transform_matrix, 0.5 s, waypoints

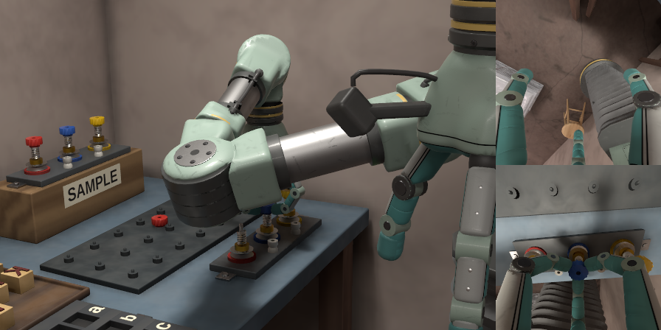R 139 -554 58, 0 1 -100, -99 16 0, 21, tips 0 -19 132, 16 9 132, -16 9 132. L 444 86 258, 0 0 -100, 0 -100 0, 142, tips 0 82 147, 71 -41 147, -71 -41 147. Base. Camera 826 362 468, -56 -78 -28, -81 59 -2
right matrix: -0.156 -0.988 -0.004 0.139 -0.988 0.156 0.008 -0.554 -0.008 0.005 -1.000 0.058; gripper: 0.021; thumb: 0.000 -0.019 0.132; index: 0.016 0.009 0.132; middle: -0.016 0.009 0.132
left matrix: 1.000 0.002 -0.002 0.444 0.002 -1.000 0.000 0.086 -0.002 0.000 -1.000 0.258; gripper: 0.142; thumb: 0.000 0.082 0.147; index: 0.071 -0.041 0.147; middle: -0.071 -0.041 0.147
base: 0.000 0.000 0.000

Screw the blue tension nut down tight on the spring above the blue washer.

right matrix: 0.631 -0.776 -0.010 0.139 -0.776 -0.631 0.005 -0.554 -0.010 0.004 -1.000 0.059; gripper: 0.031; thumb: 0.000 -0.024 0.131; index: 0.021 0.011 0.132; middle: -0.019 0.011 0.131
left matrix: 1.000 0.002 -0.003 0.444 0.002 -1.000 -0.001 0.086 -0.003 0.001 -1.000 0.258
